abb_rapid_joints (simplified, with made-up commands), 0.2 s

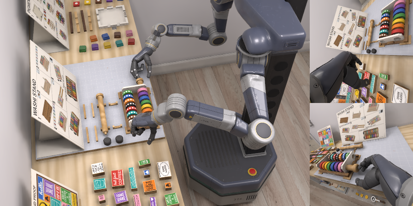R joints 73 11 -75 100 59 -61 12, 468 -56 46, -5 82 -57, 100 6 0, 30, tips 15 24 124, 23 69 126, 6 69 125, -10 40 66, -22 39 60. L joints 77 73 -74 97 75 -65 -33, 521 369 162, 22 26 -94, -75 66 0, 34, tips 15 -13 124, 15 -80 126, 6 -44 74, -10 -40 66, -21 -39 60. Torso joints 545. Base. Camera 578 1304 1476, -8 -64 -77, -99 14 -2
T_ROB_R: MoveAbsJ [73.1,10.6,-74.6,99.7,59.3,-60.6,11.7], v10, fine, tool0;
T_ROB_R: g_MoveTo 30.0;
T_ROB_R: Set_thumb [14.7,24.4,124.4];
T_ROB_R: Set_index [23.2,69.5,125.9];
T_ROB_R: Set_middle [6.4,69.4,125.2];
T_ROB_R: Set_ring [-10.3,40.5,65.9];
T_ROB_R: Set_little [-21.7,39.0,59.8];
T_ROB_L: MoveAbsJ [77.0,72.7,-74.5,96.6,75.2,-65.4,-33.2], v10, fine, tool0;
T_ROB_L: g_MoveTo 33.9;
T_ROB_L: Set_thumb [15.1,-12.9,124.4];
T_ROB_L: Set_index [14.8,-80.1,125.6];
T_ROB_L: Set_middle [6.4,-43.6,73.9];
T_ROB_L: Set_ring [-9.6,-40.3,65.9];
T_ROB_L: Set_little [-21.0,-38.7,59.6];
Set_torso [544.9];
Set_base [0.0,0.0,0.0];

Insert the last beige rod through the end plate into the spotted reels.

T_ROB_R: MoveAbsJ [69.8,9.2,-75.4,100.4,55.5,-58.0,14.9], v150, fine, tool0;
T_ROB_R: g_MoveTo 30.3;
T_ROB_R: Set_thumb [14.6,23.7,124.4];
T_ROB_R: Set_middle [6.3,69.5,125.2];
T_ROB_R: Set_little [-21.4,39.0,59.9];
T_ROB_L: g_MoveTo 33.7;
T_ROB_L: Set_thumb [15.0,-13.0,124.4];
T_ROB_L: Set_index [15.2,-80.7,125.6];
T_ROB_L: Set_middle [6.4,-43.1,73.7];
T_ROB_L: Set_ring [-9.6,-40.3,66.1];
T_ROB_L: Set_little [-20.8,-38.7,59.6];
Set_base [0.2,0.2,0.0];
